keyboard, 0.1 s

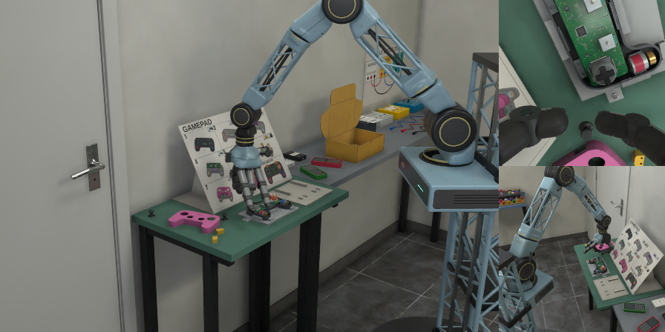R -18 810 1979, -4 100 -2, 41 0 -91, 24, tips 0 -25 158, 30 124 157, 0 22 160, -30 125 157. Camera 1683, 0 34 94, 100 -1 0

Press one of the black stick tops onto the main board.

> a16 f1 s11 l1
